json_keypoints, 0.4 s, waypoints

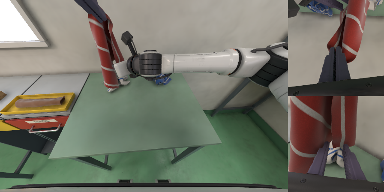R 576 122 1060, 72 54 -44, 60 -80 0, 32. L 538 136 1258, 74 -20 -64, -3 95 -32, 2. Base. Head 0 48. Camera 149 0 1313, 67 0 -74, 0 -100 0
{"right": {"points": [489.5, 57.0, 1112.8, 559.9, 142.5, 1059.8, 591.3, 100.8, 1059.9]}, "left": {"points": [449.5, 160.0, 1335.0, 538.0, 146.7, 1254.3, 538.5, 125.6, 1261.4]}, "base": [0.0, 0.0, 0.000], "head": [-0.001, 0.839]}

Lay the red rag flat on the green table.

{"right": {"points": [493.8, 59.2, 1111.1, 563.7, 145.1, 1058.0, 595.3, 103.4, 1058.0]}, "left": {"points": [449.6, 161.4, 1334.4, 538.2, 146.3, 1254.3, 538.7, 127.4, 1260.9]}, "base": [-0.4, 0.0, 0.000]}
